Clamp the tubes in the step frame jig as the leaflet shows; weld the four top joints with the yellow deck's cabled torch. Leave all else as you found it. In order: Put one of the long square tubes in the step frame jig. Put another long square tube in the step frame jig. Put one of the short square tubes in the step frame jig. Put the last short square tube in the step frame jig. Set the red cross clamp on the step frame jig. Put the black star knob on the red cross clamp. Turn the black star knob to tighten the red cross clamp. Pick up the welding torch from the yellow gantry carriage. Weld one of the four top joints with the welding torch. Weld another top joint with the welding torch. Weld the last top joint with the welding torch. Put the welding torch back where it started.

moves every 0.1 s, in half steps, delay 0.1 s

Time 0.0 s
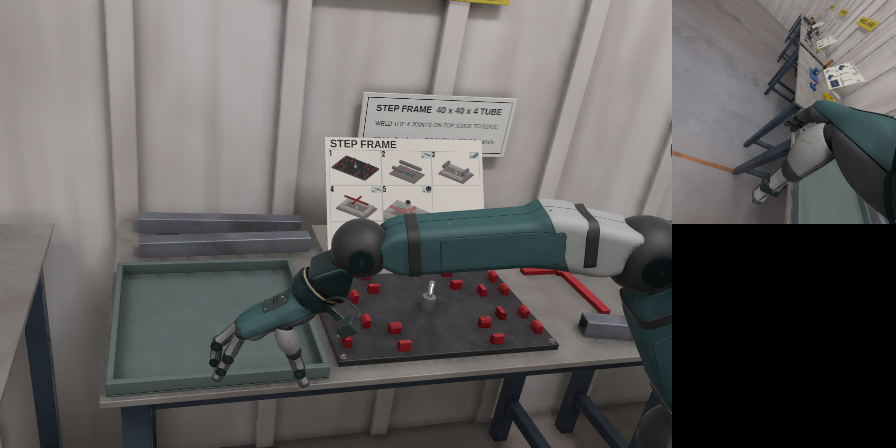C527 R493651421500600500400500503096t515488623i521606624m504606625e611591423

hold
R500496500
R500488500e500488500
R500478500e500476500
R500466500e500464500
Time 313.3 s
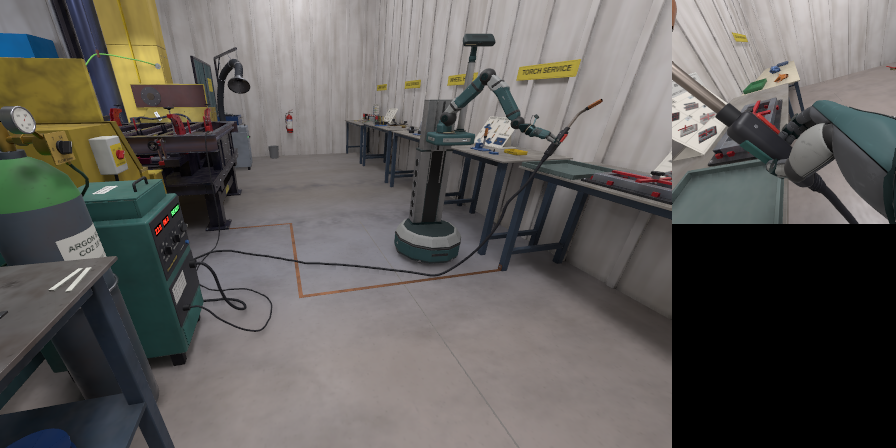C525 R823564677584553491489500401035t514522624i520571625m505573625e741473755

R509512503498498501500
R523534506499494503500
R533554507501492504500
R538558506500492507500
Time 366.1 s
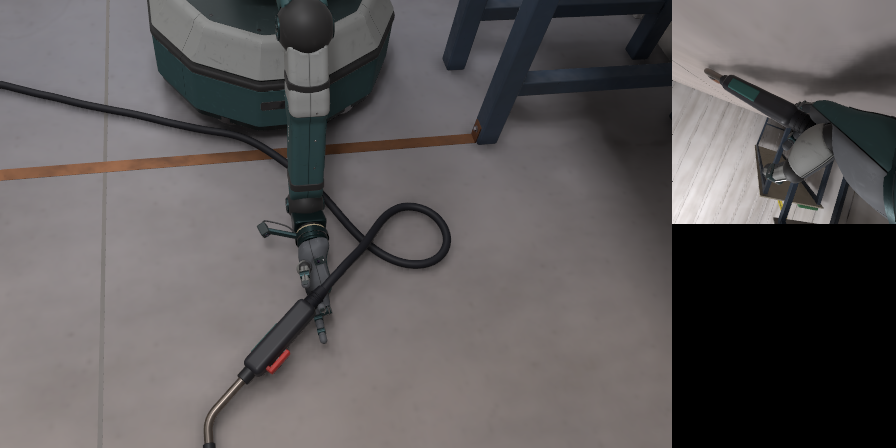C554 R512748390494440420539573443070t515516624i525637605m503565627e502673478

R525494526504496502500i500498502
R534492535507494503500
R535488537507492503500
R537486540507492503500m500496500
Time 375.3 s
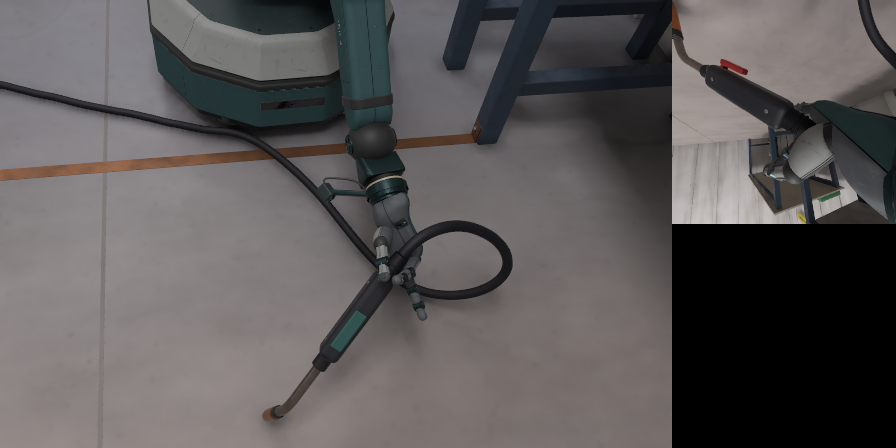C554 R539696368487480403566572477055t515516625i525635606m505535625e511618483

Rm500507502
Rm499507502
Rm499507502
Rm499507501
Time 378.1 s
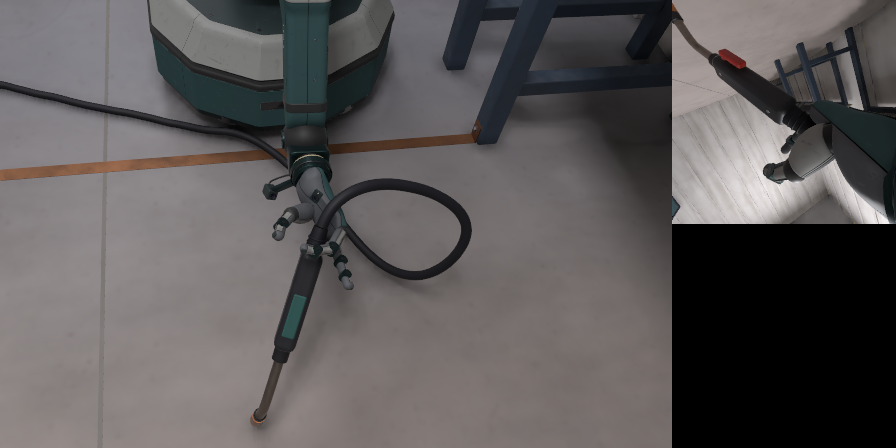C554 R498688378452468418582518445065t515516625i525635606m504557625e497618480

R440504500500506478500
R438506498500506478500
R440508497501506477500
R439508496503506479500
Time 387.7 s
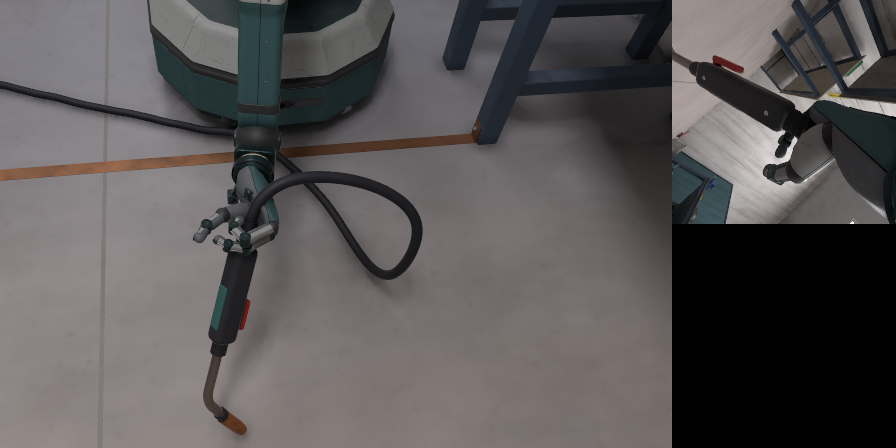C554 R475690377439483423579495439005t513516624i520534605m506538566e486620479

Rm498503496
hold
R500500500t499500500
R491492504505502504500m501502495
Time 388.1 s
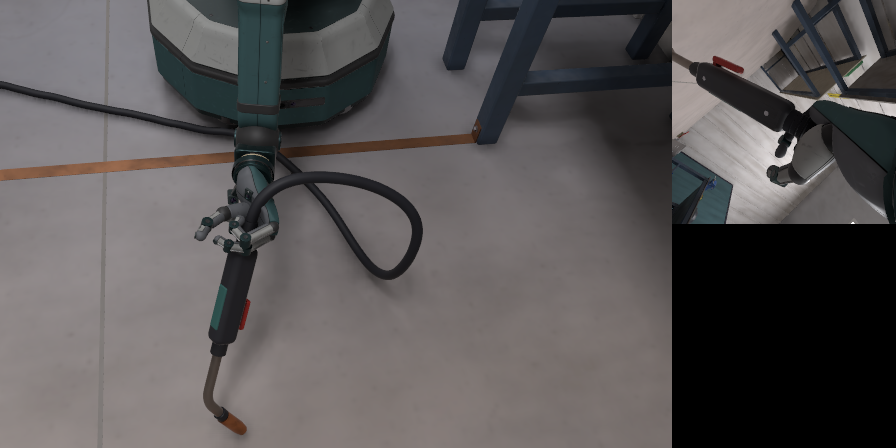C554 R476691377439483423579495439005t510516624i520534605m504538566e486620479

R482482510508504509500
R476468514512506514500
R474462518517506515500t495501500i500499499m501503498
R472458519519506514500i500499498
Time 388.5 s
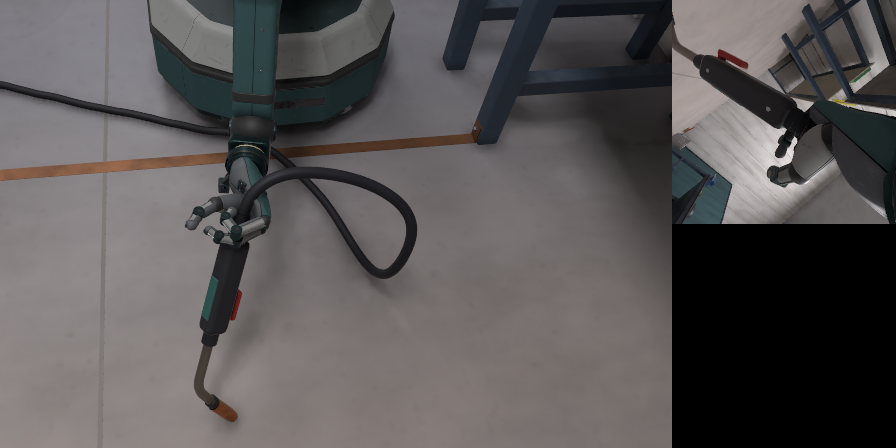C554 R471686380438481424576507436004t508517624i519534605m505538566e484613482

R470458520519506514500i499499498m501504498
R470460520517506515500
R473462521519504514500m500502496
R473464521519504514500m499501493
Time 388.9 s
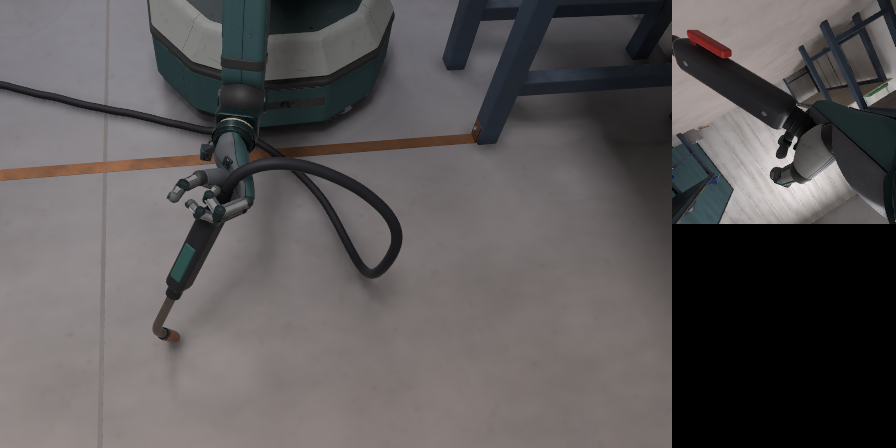C554 R464678385437481425571526434005t504517624i519533603m506541565e481602488

R472462519519504514500t499501499m498501492
R474466515517504510500t496499498m499500496
R481468511513502508500t497499499m499499500
R490480507m500499501
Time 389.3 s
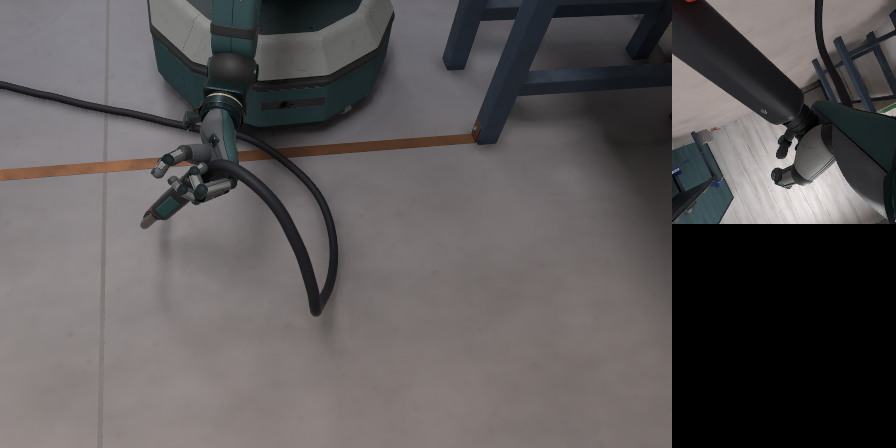C554 R459673388437482425566538435006t502516622i519533603m506541563e480594494

hold
hold
hold
hold
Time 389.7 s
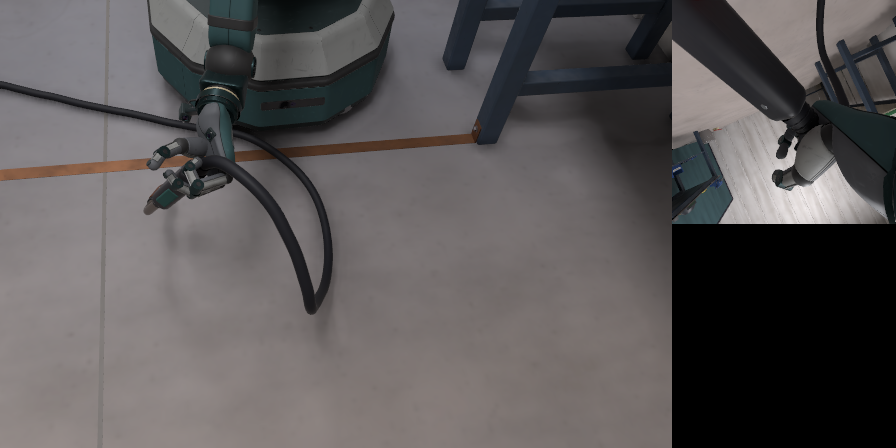C554 R458672388437482425566539435006t501516622i519533603m506540564e480593495

R503498501t500499499
hold
R502498499505500497500
hold
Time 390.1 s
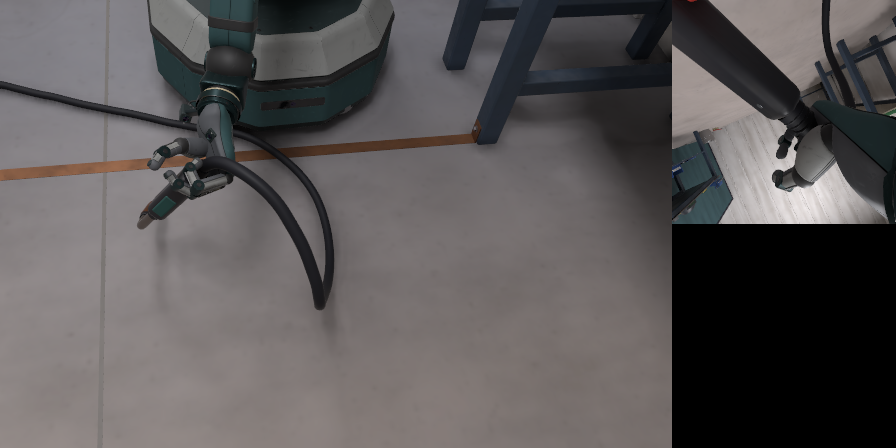C554 R459672388437482425566539435007t501515621i519533603m506540564e480594495

hold
hold
hold
R503496501
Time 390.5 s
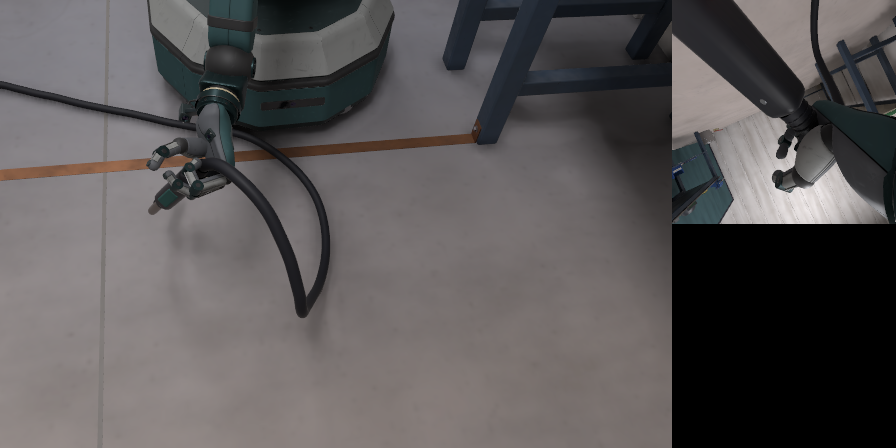C554 R458672388437482425566539435007t501515621i519533603m506540564e480593495

hold
hold
hold
hold
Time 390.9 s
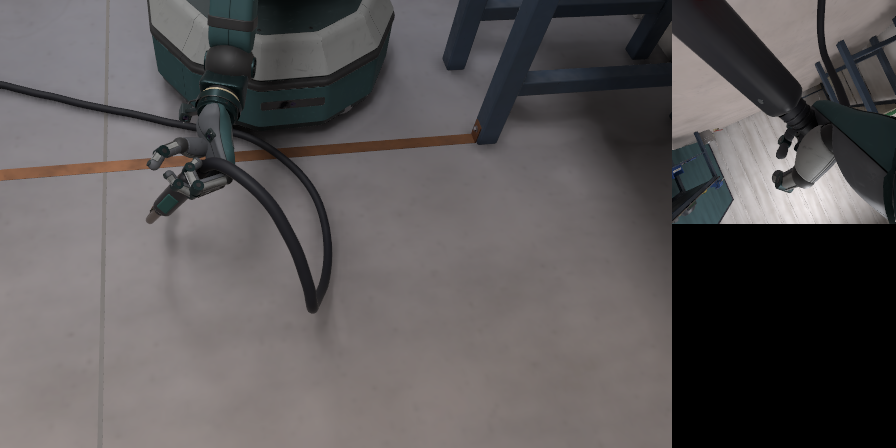C554 R458672388437482425566539435007t501515621i519533603m506540564e480593495

hold
hold
hold
hold
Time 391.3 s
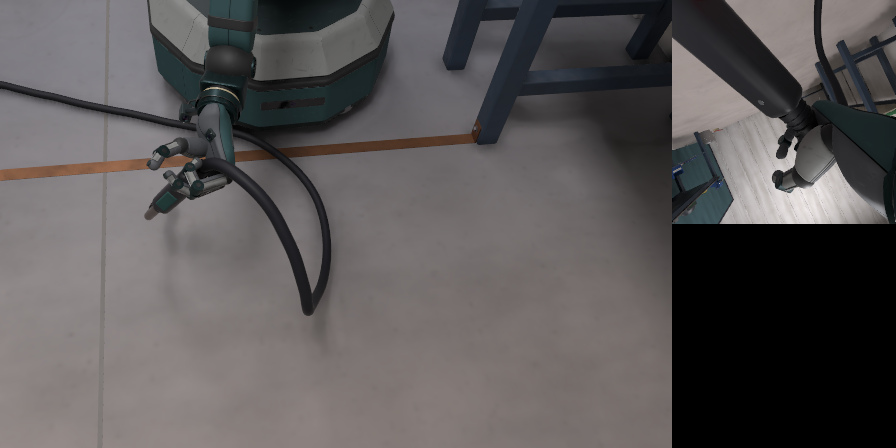C554 R458672388437482425566539435007t501515621i519533603m506540564e480593495

hold
hold
hold
hold
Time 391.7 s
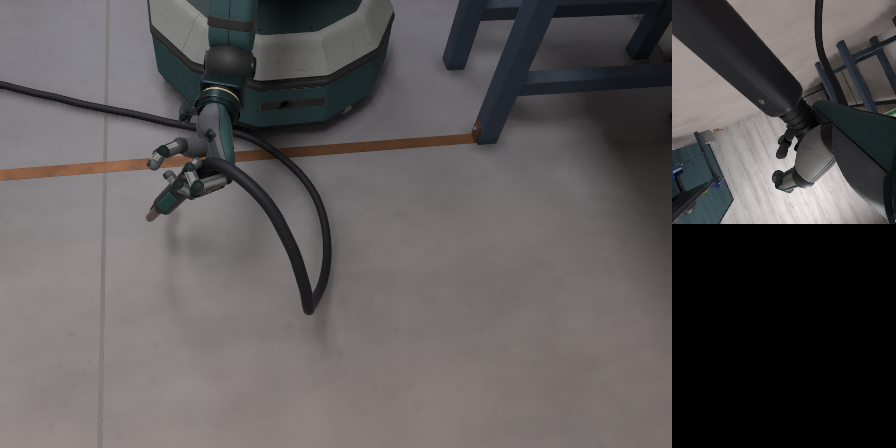C554 R458672388437482425566539435007t501515621i519533603m506540564e480593495

hold
hold
hold
hold
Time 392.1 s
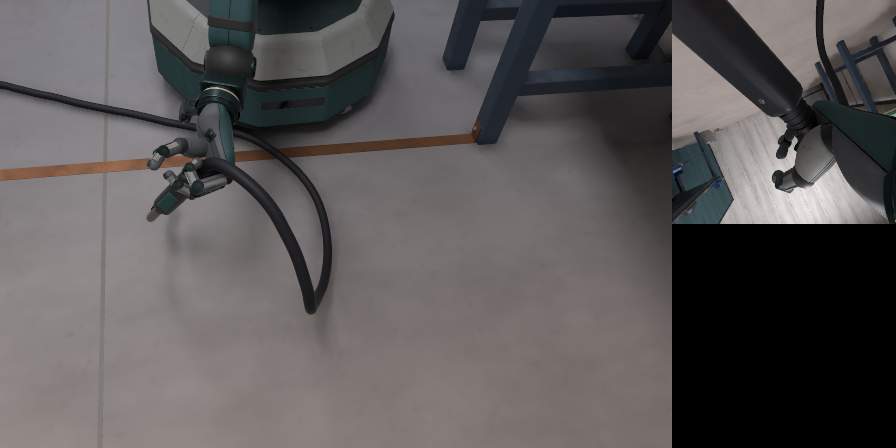C554 R458672388437482425566539435007t501515621i519533603m506540564e480593495

hold
hold
hold
hold
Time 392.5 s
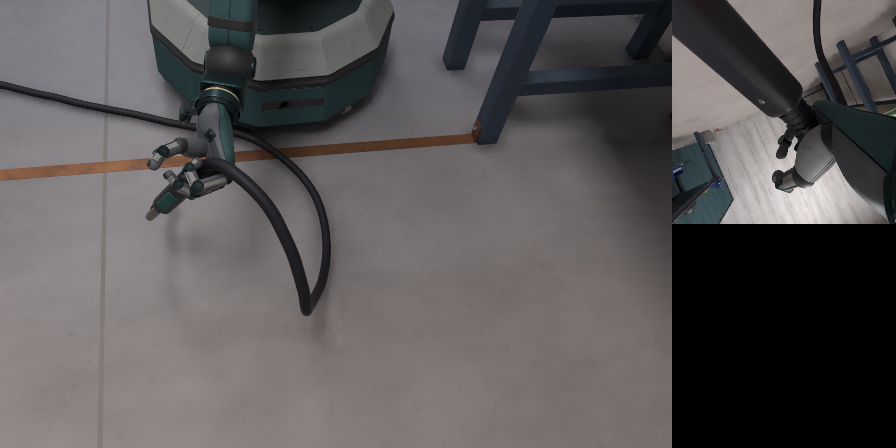C554 R458672388437482425566539435007t501515621i519533603m506540564e480593495

hold
hold
hold
hold
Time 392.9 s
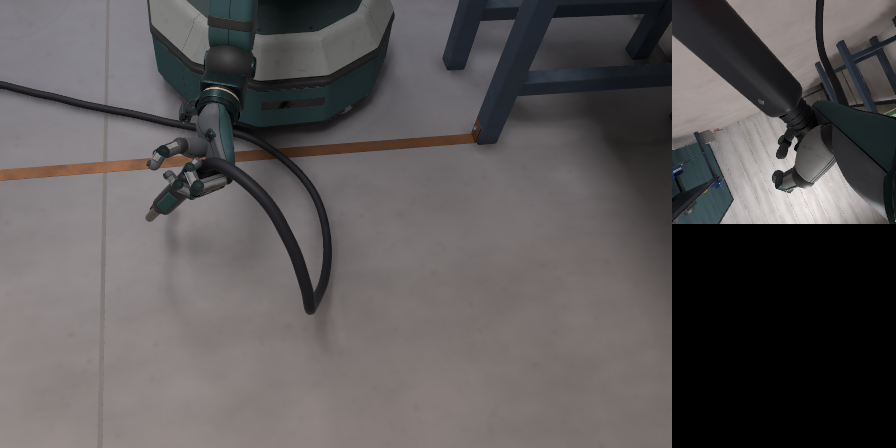C554 R458672388437482425566539435007t501515621i519533603m506540564e480593495

hold
hold
R498502501507500495500
R497510502511502495500
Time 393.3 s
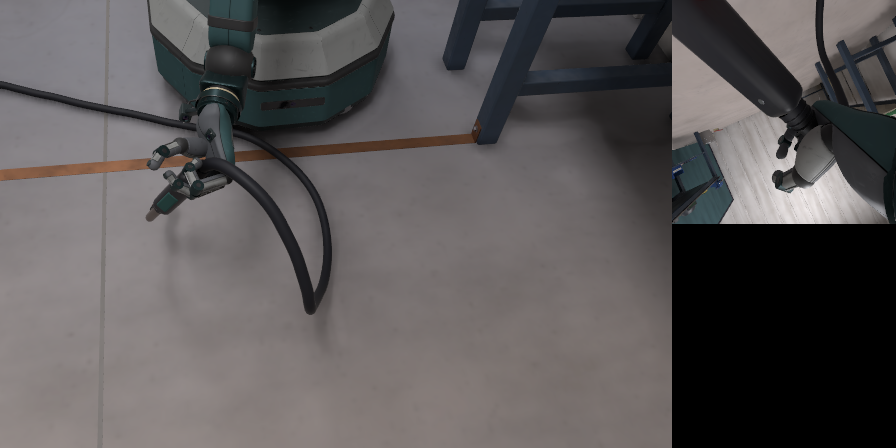C554 R458673388436484425566540436007t501515621i519533603m506540564e480593495

R495518503519502492500
R496520505524502489500
R494518509524504486500
R490516514523504487500
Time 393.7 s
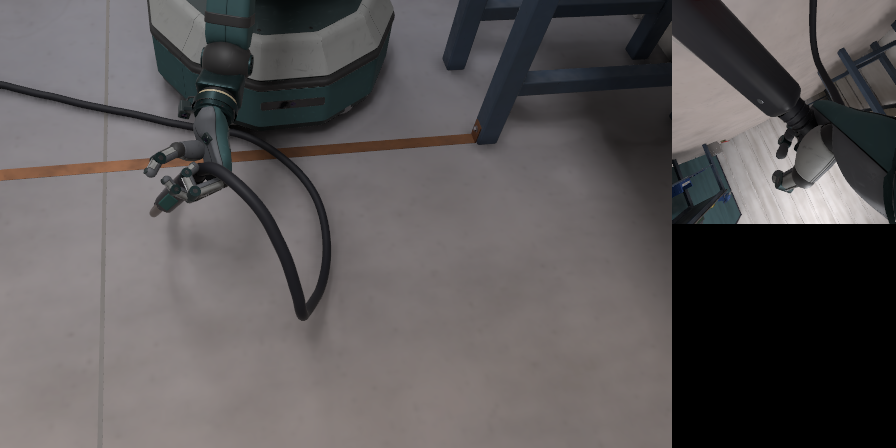C554 R456679390434498425567544440007t501515621i519533603m506540565e479592496

R487510516520506486500
R485506517518506488500
R482502520515508487500
R482500520513508487500
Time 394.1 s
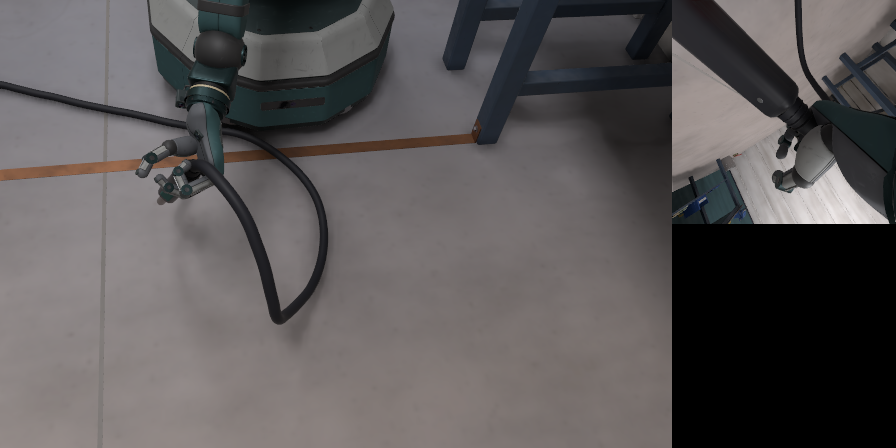C554 R452681393432508427567546442007t501515621i519533603m506540565e478589499

R482498520511508488500
R482498520512508489500
R482496520511508488500
R484496518509508489500
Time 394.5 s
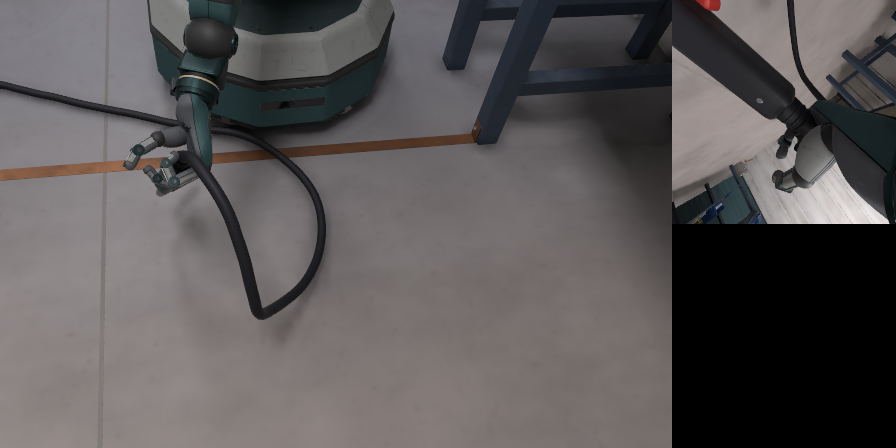C554 R447682398428517433567545440007t501515621i519533603m506541565e476587502

R491498511
hold
hold
hold
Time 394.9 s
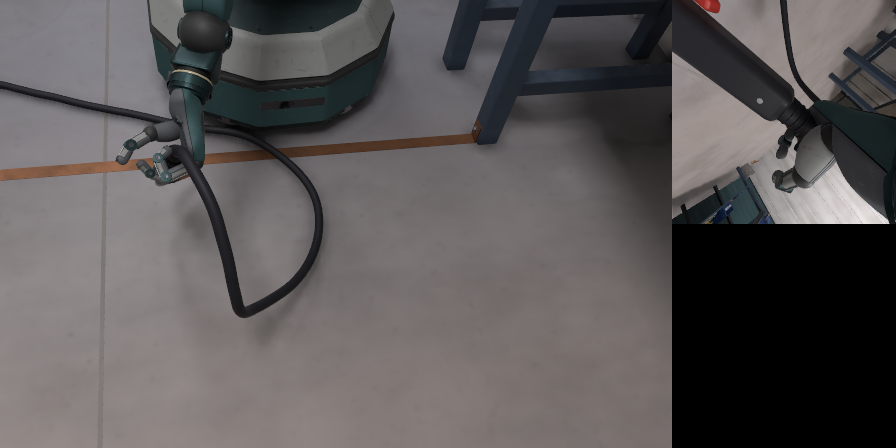C554 R446682399428519434567545440007t501515621i519533603m506540565e476586503

hold
Rt507501501i502507507m500500507
Rt508501502i502510509m500500508
R506496501t507500502i500511509m500501509
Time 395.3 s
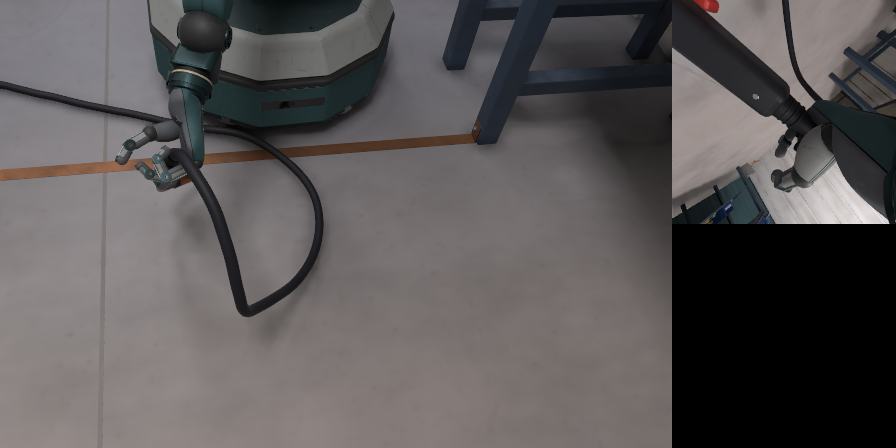C554 R446682399428519434566545440011t508515623i520540611m506541572e476586503

Rt507499502i500512508m500502509
Rt507498501i500513507m500503509
Ri500513506m499503509
Rt502499500i501514505m499504509
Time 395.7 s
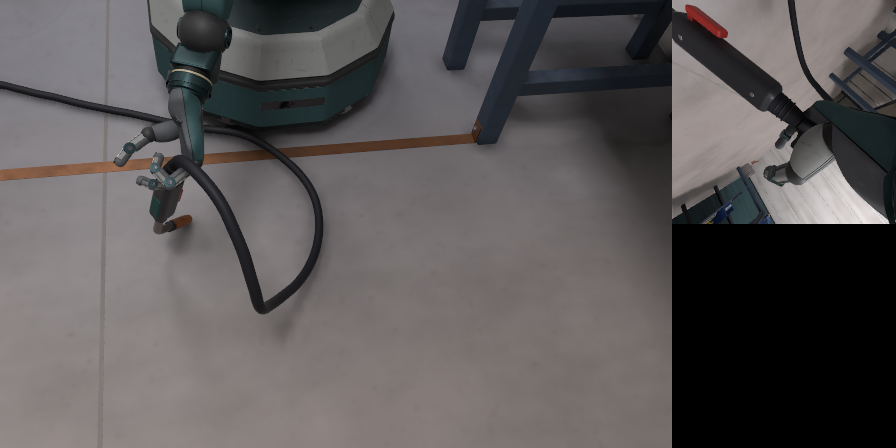C554 R445682399428519434566545440021t515514624i520555619m506544583e476586503

Ri501514504m500503507
Ri501514503m500502506
Ri501515502m500500505
Ri501515501m500500504
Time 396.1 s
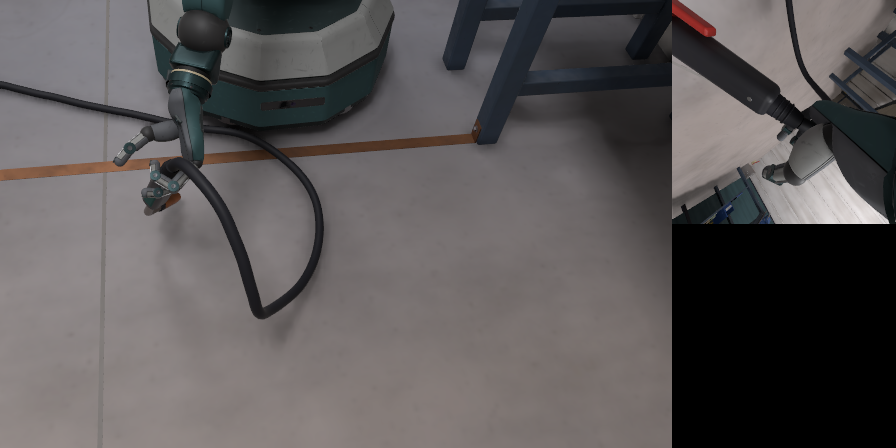C554 R445682399428519434566545440033t515513624i521574624m505547592e476586503

Ri501515501m500499504
Ri500515500m500499504
Ri499505501m500493500
Ri498498501m500500504
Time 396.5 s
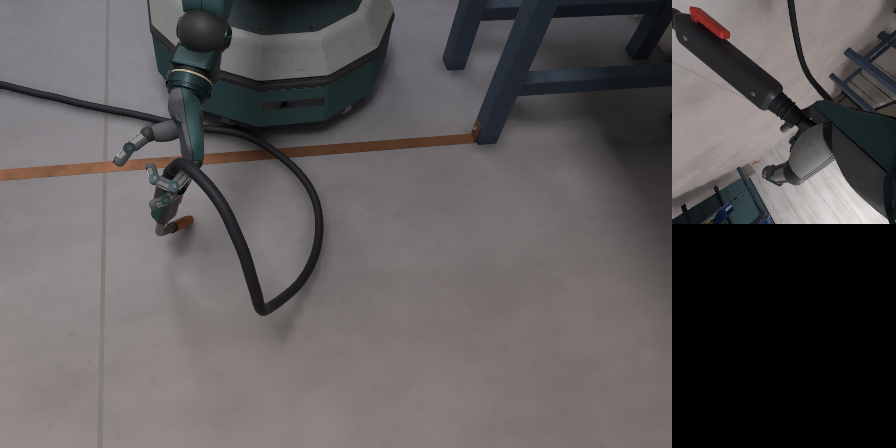C554 R445682399428519434566545440041t515513624i522591625m505546597e476586503

Ri500515497m500501505
Ri502515497m500503506
Ri502515497m500501505
Ri502515495m500501504
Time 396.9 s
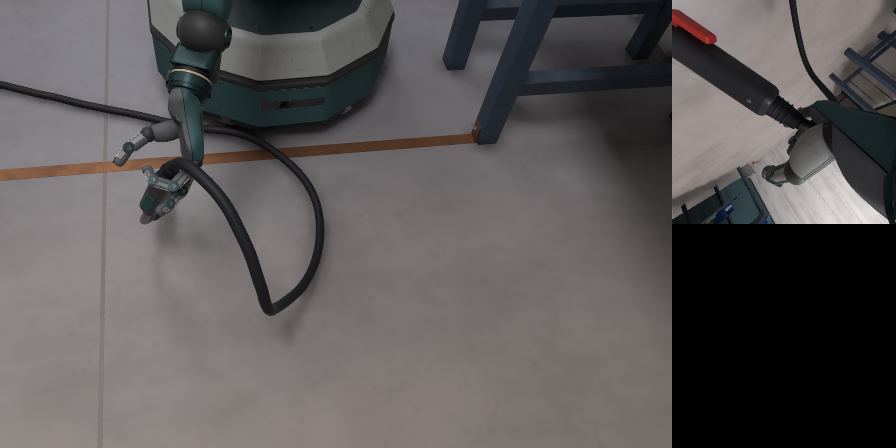C554 R445682399428519434566545440049t515513624i523605623m505548605e476586503

Ri501515494m500500504
Ri501514493m500500504
Ri501514492m499500504
Ri501513491m499501504
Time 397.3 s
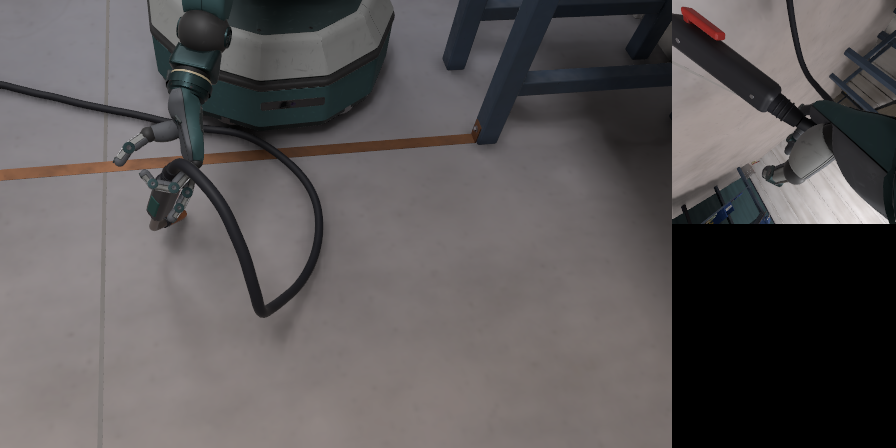C554 R445682399428519434566545440059t515513624i524624614m505551611e476586503

Ri501512491m499501504
Rm500501504
Rm500501504
Rm500501504
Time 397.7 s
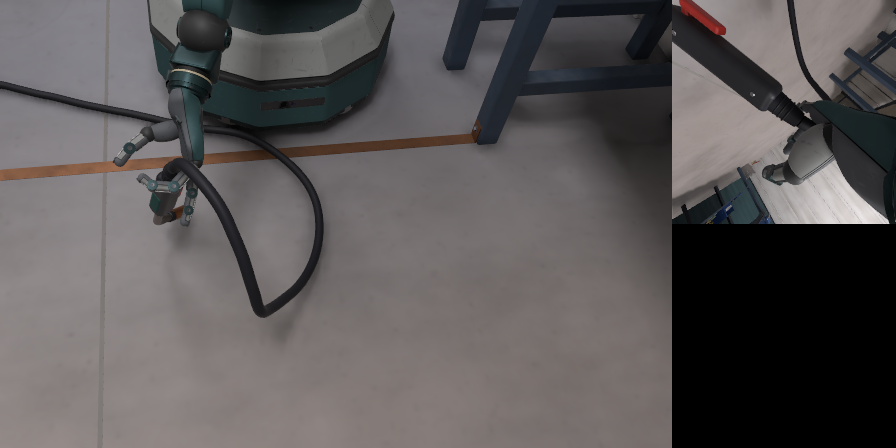C554 R445682399428519434566545440067t515513624i525636605m504554617e476586503

Rm500502504
Rm500502504
Rm500502504
Rm500503503
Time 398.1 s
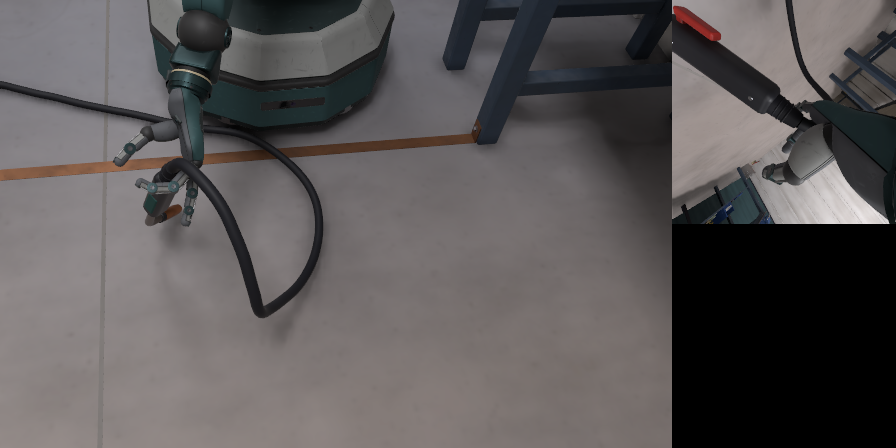C554 R445682399428519434566545440069t515513624i525636605m504558623e476586503

Rm500502502
hold
hold
hold
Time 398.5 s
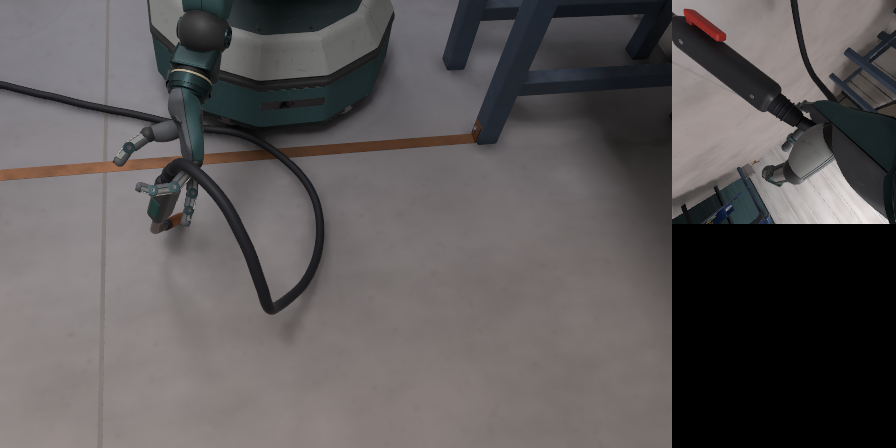C554 R445682399428519434566545440071t515513624i525636605m504561625e476586503

hold
hold
hold
hold
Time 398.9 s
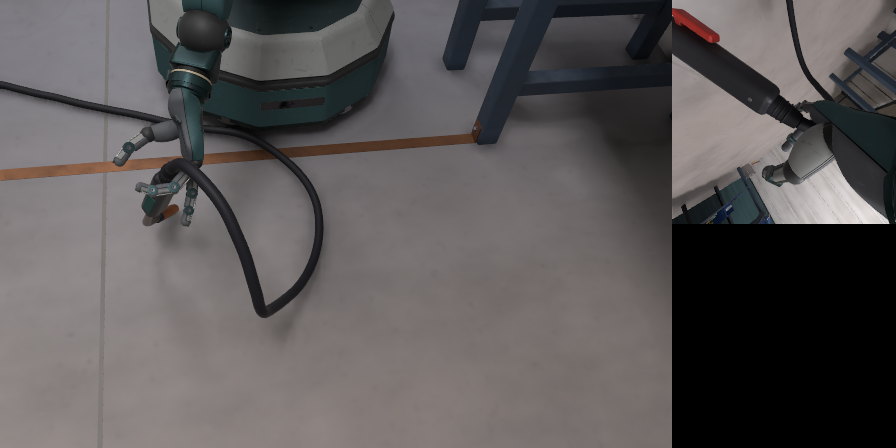C554 R445682399428519434566545440071t515513624i525636605m504561625e476586503

hold
hold
hold
hold
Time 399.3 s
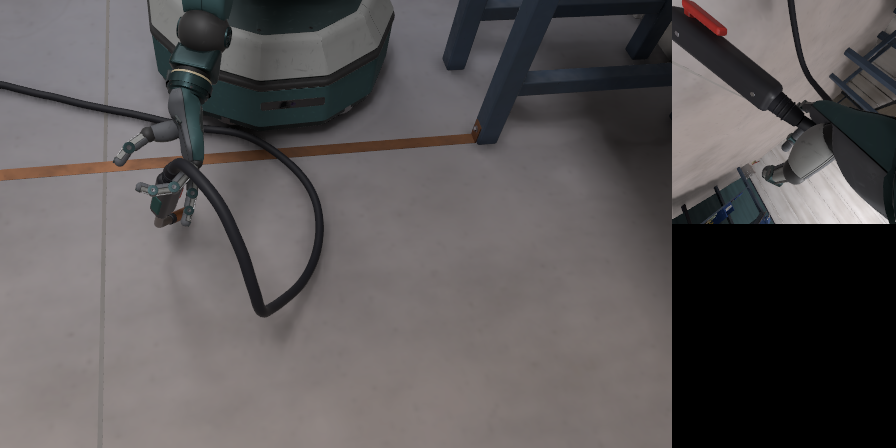C554 R445682399428519434566545440071t515513624i525636605m504561625e476586503

hold
hold
hold
hold
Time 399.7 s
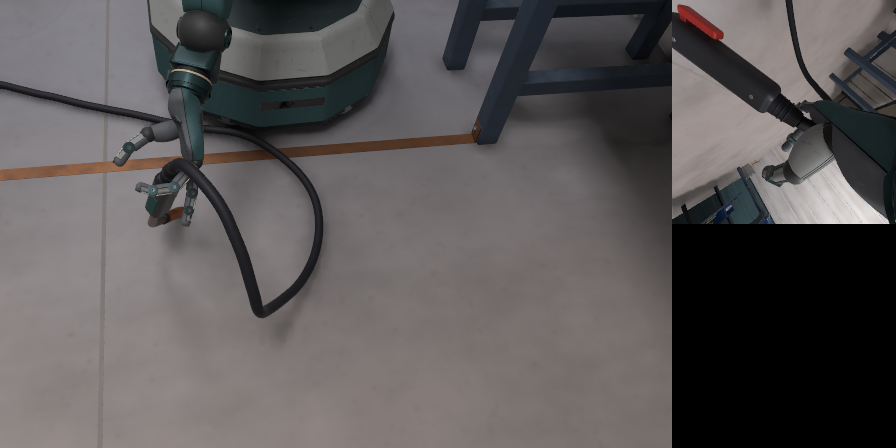C554 R445682399428519434566545440071t515513624i525636605m504561625e476586503

hold
hold
hold
hold
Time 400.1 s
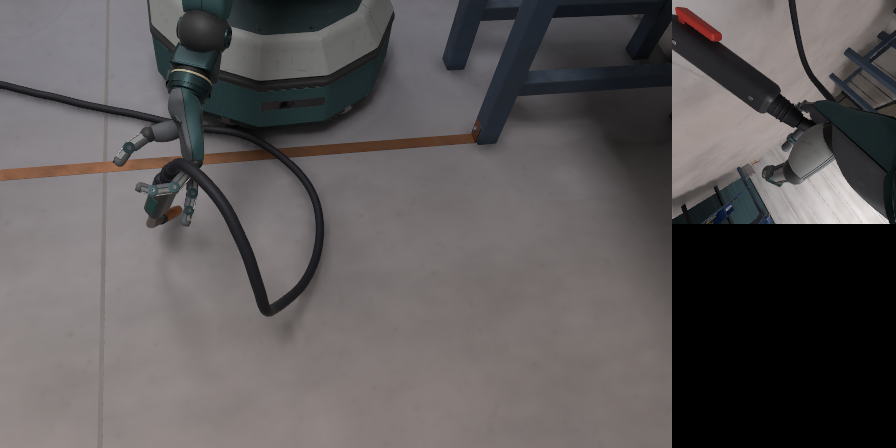C554 R445682399428519434566545440071t515513624i525636605m504561625e476586503

hold
hold
hold
hold
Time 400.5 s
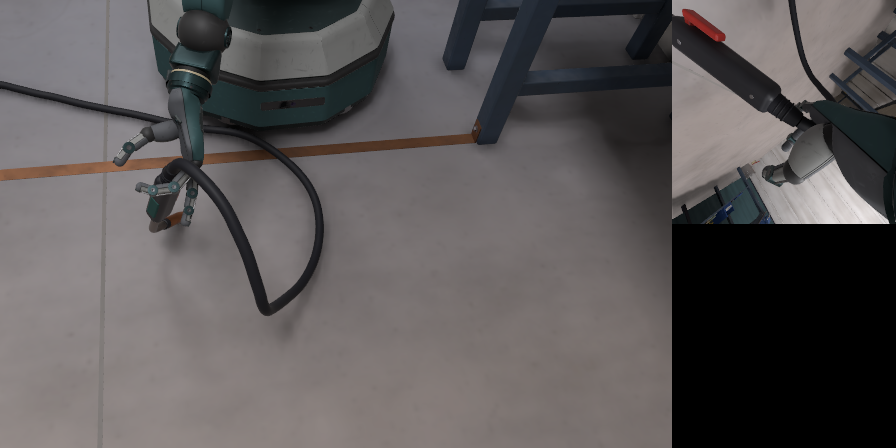C554 R445682399428519434566545440071t515513624i525636605m504561625e476586503

hold
hold
hold
hold
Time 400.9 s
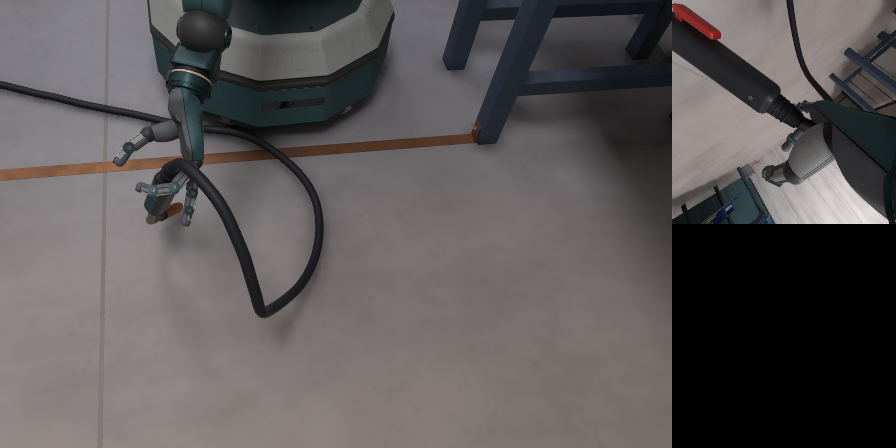C554 R445682399428519434566545440071t515513624i525636605m504561625e476586503

hold
hold
hold
hold
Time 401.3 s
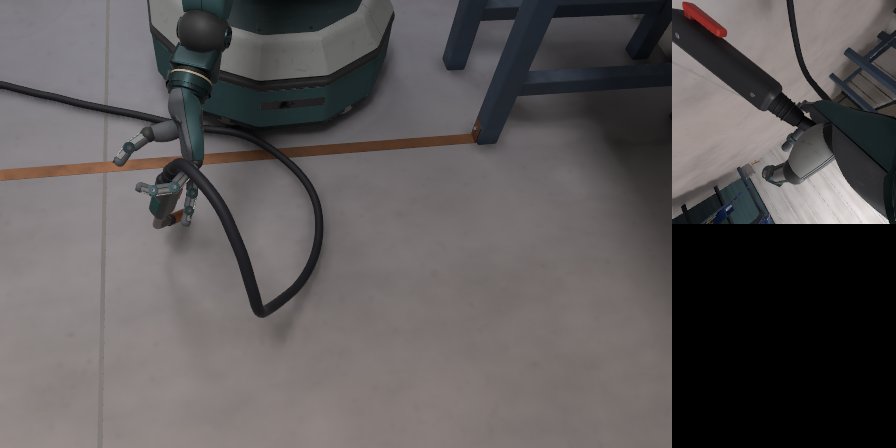C554 R445682399428519434566545440071t515513624i525636605m504561625e476586503

hold
hold
hold
hold
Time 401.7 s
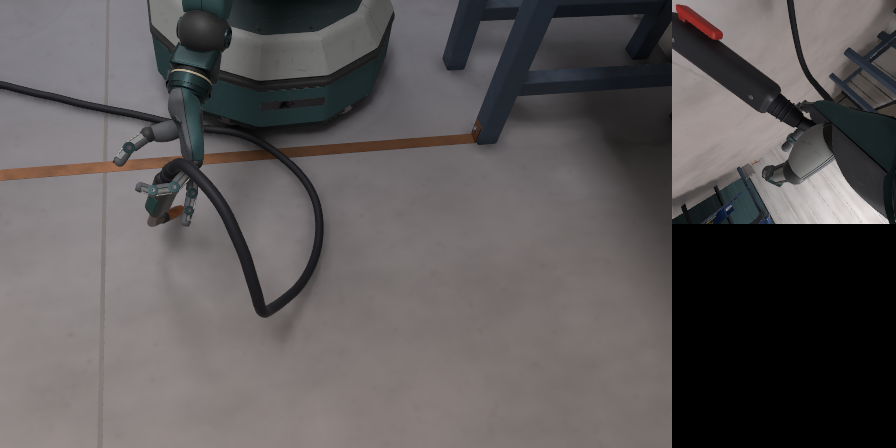C554 R445682399428519434566545440071t515513624i525636605m504561625e476586503

hold
hold
hold
hold
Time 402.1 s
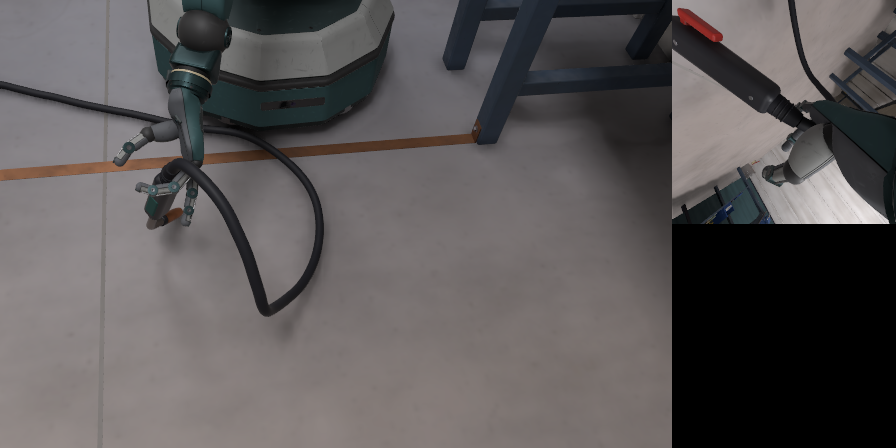C554 R445682399428519434566545440071t515513624i525636605m504561625e476586503

hold
hold
hold
hold
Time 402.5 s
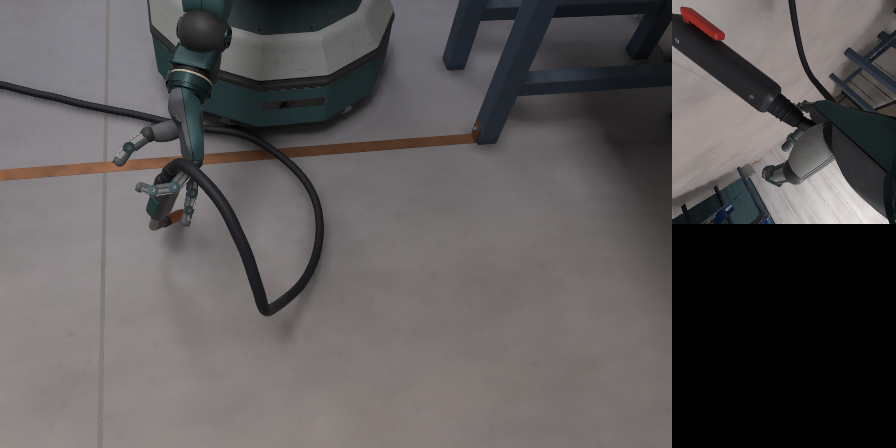C554 R445682399428519434566545440071t515513624i525636605m504561625e476586503

hold
hold
hold
hold
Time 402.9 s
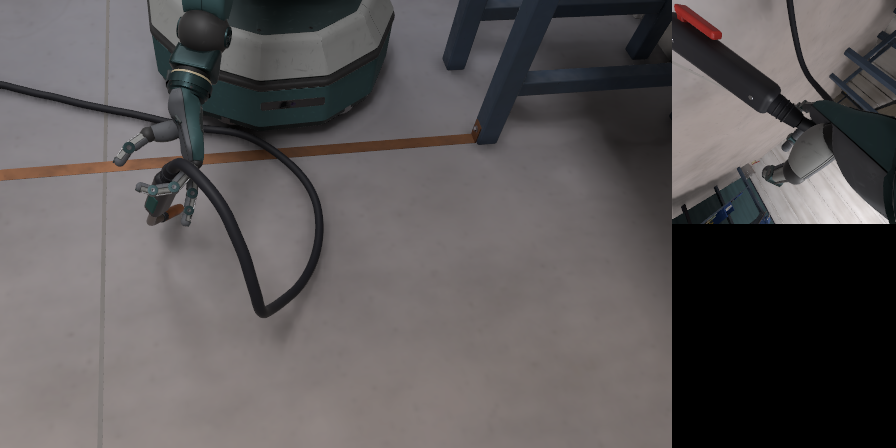C554 R445682399428519434566545440071t515513624i525636605m504561625e476586503

hold
hold
hold
hold
